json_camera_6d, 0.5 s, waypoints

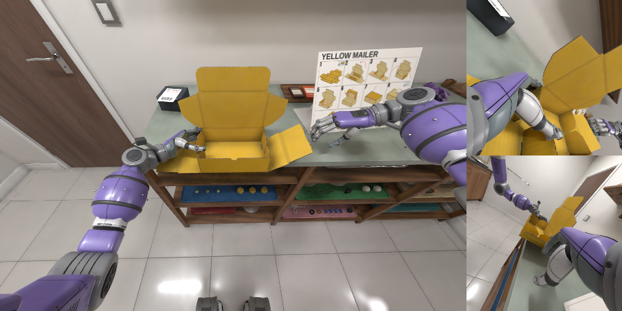R 309 -49 530, -36 56 74, -92 -33 -19, 53, tips 15 14 124, 21 81 125, 4 83 125, -12 83 122. L -102 -55 556, 100 5 2, -2 69 -72, 96, tips 21 6 124, 22 -107 123, 4 -107 124, -12 -108 120. Base. Head 0 50. Camera 1315, 0 -64 -77
{"right": {"position": [0.309, -0.049, 0.530], "rotation": [-0.138, 0.756, -0.639, -0.923, -0.333, -0.194], "gripper": 0.053, "thumb": [0.015, 0.014, 0.124], "index": [0.021, 0.081, 0.125], "middle": [0.004, 0.083, 0.125], "ring": [-0.012, 0.083, 0.122]}, "left": {"position": [-0.102, -0.055, 0.556], "rotation": [0.053, -0.723, -0.689, -0.016, 0.689, -0.725], "gripper": 0.096, "thumb": [0.021, 0.006, 0.124], "index": [0.022, -0.107, 0.123], "middle": [0.004, -0.107, 0.124], "ring": [-0.012, -0.108, 0.120]}, "base": [0.000, 0.000, 0.000], "head": [0.000, 0.874]}

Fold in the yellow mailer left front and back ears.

{"right": {"position": [0.307, -0.036, 0.546], "rotation": [-0.126, 0.760, -0.638, -0.926, -0.321, -0.199], "gripper": 0.055, "thumb": [0.015, 0.012, 0.124], "index": [0.021, 0.082, 0.125], "middle": [0.004, 0.082, 0.125], "ring": [-0.012, 0.083, 0.122]}, "left": {"position": [-0.101, -0.053, 0.558], "rotation": [0.054, -0.721, -0.690, -0.020, 0.690, -0.723], "gripper": 0.092, "thumb": [0.015, 0.005, 0.125], "index": [0.021, -0.100, 0.126], "middle": [0.004, -0.100, 0.125], "ring": [-0.012, -0.109, 0.120]}, "base": [-0.001, 0.000, 0.001], "head": [0.000, 0.873]}
